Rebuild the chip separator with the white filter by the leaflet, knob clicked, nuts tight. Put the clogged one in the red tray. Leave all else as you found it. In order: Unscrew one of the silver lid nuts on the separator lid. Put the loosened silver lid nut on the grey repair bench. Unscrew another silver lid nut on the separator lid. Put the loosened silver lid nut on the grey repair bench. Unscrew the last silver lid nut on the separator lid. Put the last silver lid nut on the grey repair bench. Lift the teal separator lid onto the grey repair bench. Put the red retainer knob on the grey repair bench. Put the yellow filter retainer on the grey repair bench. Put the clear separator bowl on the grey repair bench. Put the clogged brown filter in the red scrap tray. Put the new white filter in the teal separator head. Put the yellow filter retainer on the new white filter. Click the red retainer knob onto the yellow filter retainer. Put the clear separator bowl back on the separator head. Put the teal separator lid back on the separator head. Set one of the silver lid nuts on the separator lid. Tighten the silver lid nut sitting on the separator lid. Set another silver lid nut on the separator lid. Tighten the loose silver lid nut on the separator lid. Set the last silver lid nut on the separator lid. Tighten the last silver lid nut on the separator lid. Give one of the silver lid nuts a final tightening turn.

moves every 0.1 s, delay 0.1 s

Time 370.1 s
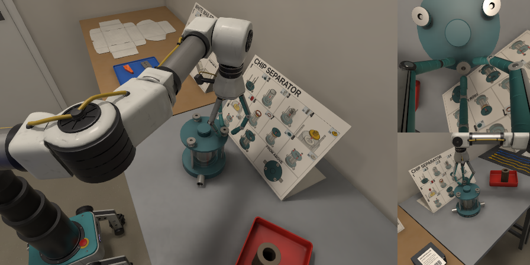C546 R513637380500600500554500584039t500474699i523513699m478513699e454569309

R498499500500418499500
R499499500500419499500e501503501
R498499500500419500500
R498498501499418500500
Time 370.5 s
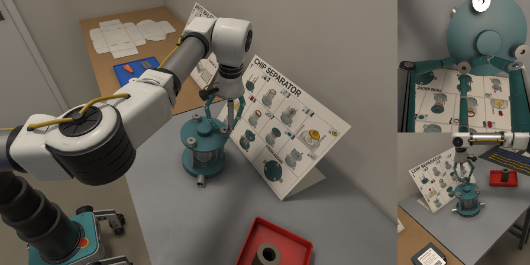C546 R513637380500600500459500591039t500474699i523513699m478513699e454570309

R498497501499418500500e500501504
R498498501500418500500
R498498500500418500500
R498500500500418500500e500505500
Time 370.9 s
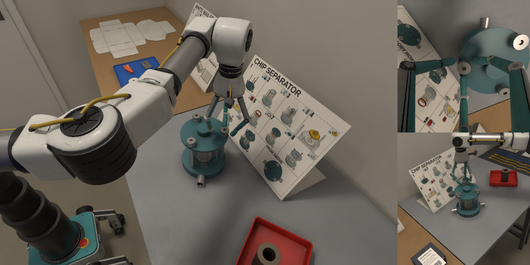C546 R513637380500600500407500537039t500474699i523513699m478513699e454571309

R499500500500422500500
R499499501500443499500
R498498501500467499500
R498498501
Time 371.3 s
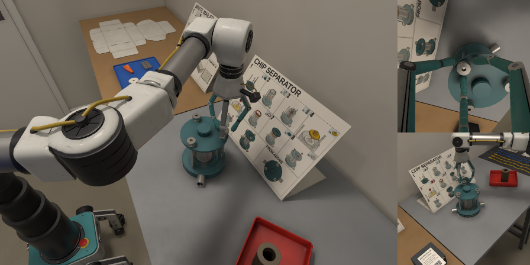C546 R513637380500600500407500462039t500474699i523513699m478513699e454572309

R498498500500495500500
hold
hold
hold
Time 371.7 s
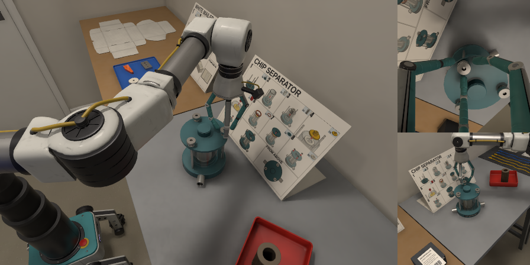C546 R513637380500600500411500455038t500474699i523513699m478513699e454572309

Rt500501500i499499500m502499500
Rt500504500i494497500m504498500
Ri497498500
Rt500503500i497498500m504498500
Rt500503500i497498500m504498500
Rt500503500
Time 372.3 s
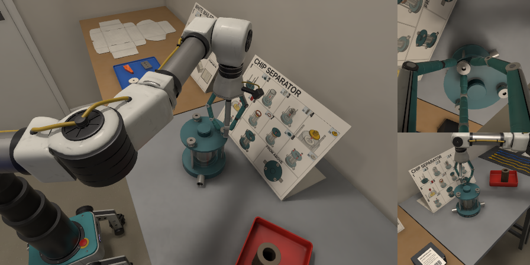C546 R513637380500600500410500455029t500478699i519510699m482510699e454572309

Rt500503501i497499501m499500500
Rt500501500i497499500m504498499
Rt500506498i490495497m511493496
Rt500506497m512493496
R499499501500504500500t500508497i489493495m513492495
R499499500500525500500t500509497i486492494m516492494e500499502
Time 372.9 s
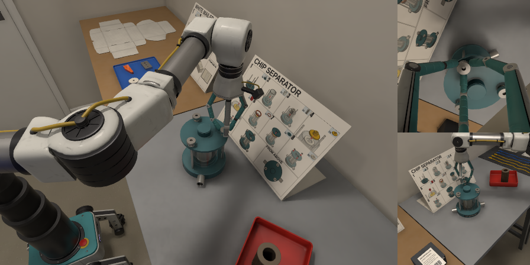C546 R513637380500600500410500456023t500482698i516509699m484509699e454572309

R499498500500549500500t500510497i485492494m517491494
R499498500500568500500i484492494m517490494e500497502
R499498500500577500500t500510497i483492494m517489494
R499498500500581499500e500497501
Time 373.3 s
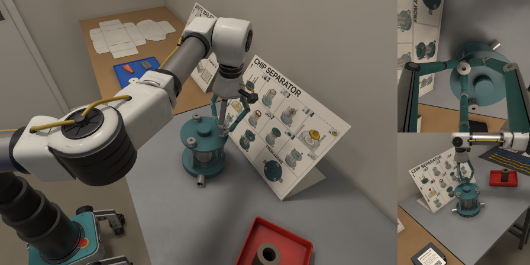C546 R513637380500600500401500514022t500483698i516508699m485510699e454571309

R498499500500582499500t500512496i480491492m519487492
R498498500500583500500t500514495i477489491m522486491
R499499500500583500500t500515495m522486490e500497503
R499498501500583500500
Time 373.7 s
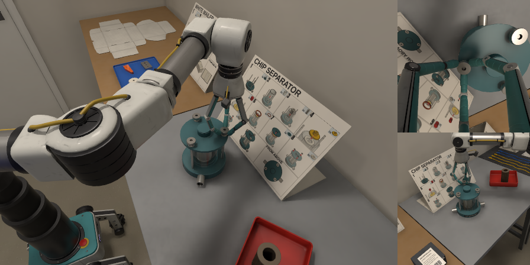C546 R513637380500600500439500579022t500483698i516508699m485509699e454571309

R499498501500583500500m522485490
R499498501500583500500e500498503
R499498501500583500500i476490490
R499498501500582500500
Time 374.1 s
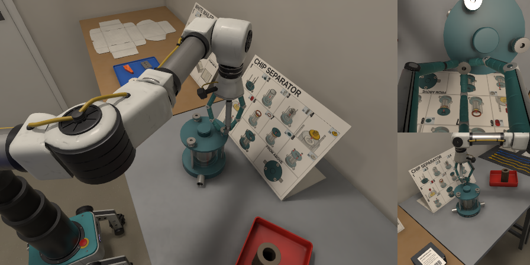C546 R513637380500600500535500594022t500483698i516507699m486509699e454570309

R499498501500582500500e500497502
R499498500500583499500
R499498500500583499500
R499498500500583500500e500496501
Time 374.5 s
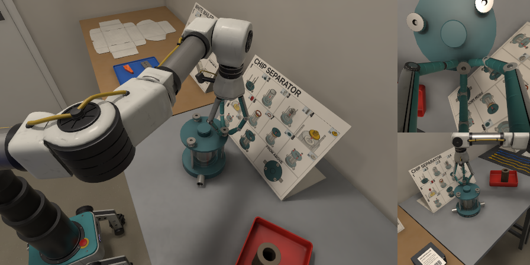C546 R513637380500600500591500543022t500482698i516507698m485508699e454569309

R499498500500583500500
R499498500500583500500i476491491m522487491
R498498500500583499500e500497501
R499498500500583499500
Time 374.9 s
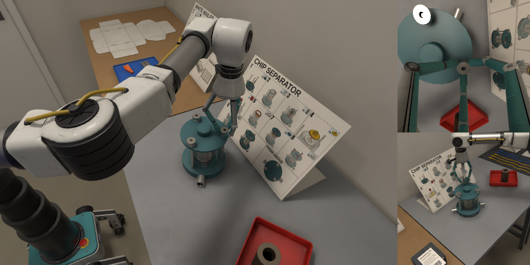C546 R513637380500600500590500456022t500482698i515508698m485508699e454568309

R499498500500583499500e499495501
R499498500500583500500
R499498500500578500500
R499498500500558500500e499497502
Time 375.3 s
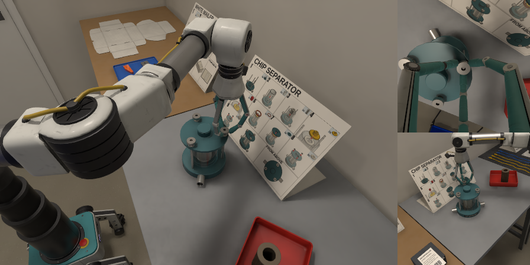C546 R513637380500600500522500402022t500482698i515508698m484508699e454566309

hold
hold
hold
hold
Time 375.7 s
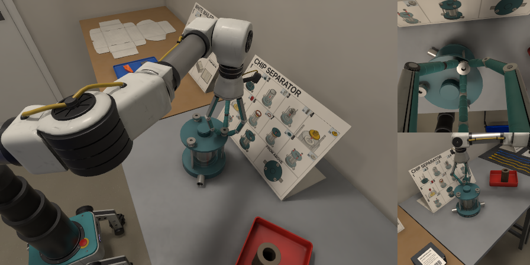C546 R513637380500600500483500401022t500483698i515508698m484508699e453565309

hold
Rt500511497i483492494m518491493
R498498500500498500500t500504499i494497498m506497498
R498498500500496500500t500499500i501500500m499500500
R498498501500491500500t500499500i501501500m499500500
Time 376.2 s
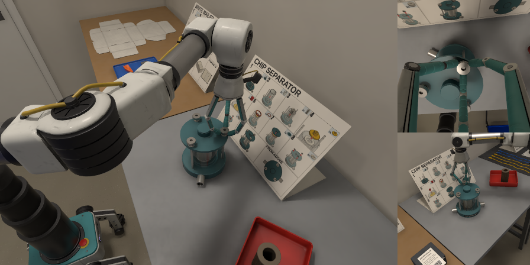C546 R513637380500600500484500401024t500481698i515509699m483508699e453565309

R498499501500471499500t500498500i501501500m499501500
R498499501500449499500t500498500i502501500m499501500
R498499500500431500500t500495500i505503500m496504500e500505501
R498499500500423500500i505503500
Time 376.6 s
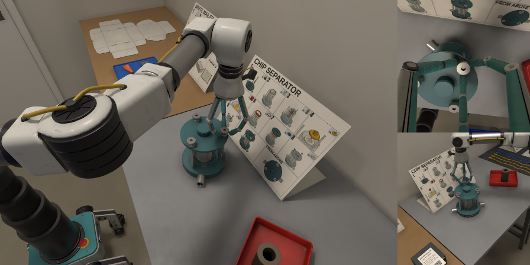C546 R513637380500600500526500404030t500478698i518510699m480510699e454566309

R498498500500420500500t500497501
R498498501500419500500t500498501i502501501e501505502
R498499501500418500500
R499499501500418500500
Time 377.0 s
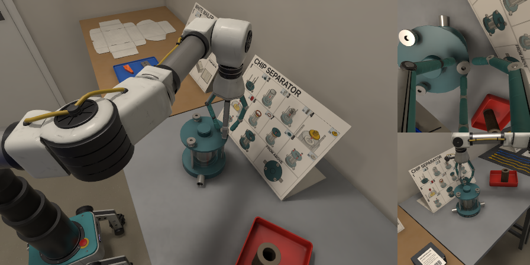C546 R513637380500600500591500458039t500474699i522513700m477513699e454568309

R499499501500418500500e501503504
R499499500499418500500
R498498500500418500500
R498498501500418500500
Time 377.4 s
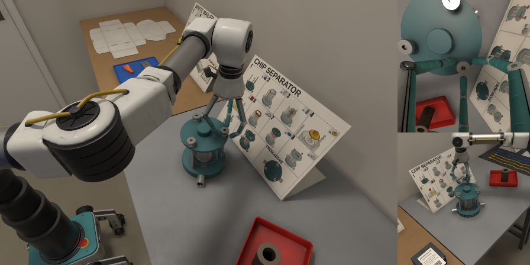C546 R513637380500600500590500543039t500474699i522513700m477513699e454569309

R498499501500418500500e500503501
R498499500500418500500
R498498500500418499500
R498498500500418500500
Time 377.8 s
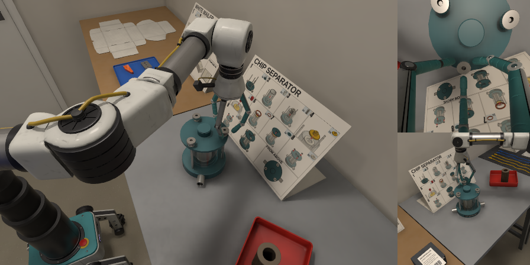C546 R513637380500600500524500597039t500474699i522513700m477513699e454570309

R498499500500419500500e500504501
R499499501500419500500
R498499501500418499500
R498498501500418499500e501503502
